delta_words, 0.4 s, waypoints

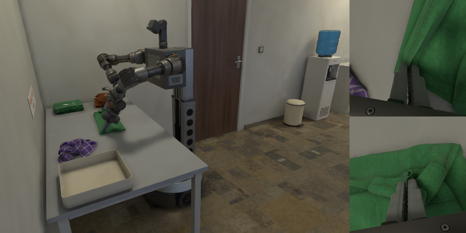R -583 605 1805, -52 79 -32, -49 3 87, 4. L -499 645 1469, -55 82 -15, 73 56 40, 4. Base. Camera 1454, -1 36 93, 100 2 0

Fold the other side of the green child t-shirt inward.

R right 11 down 32 away 5 tipnear 2 cw 1 tipleft 2 open 2 L right 0 open 2 B500500500
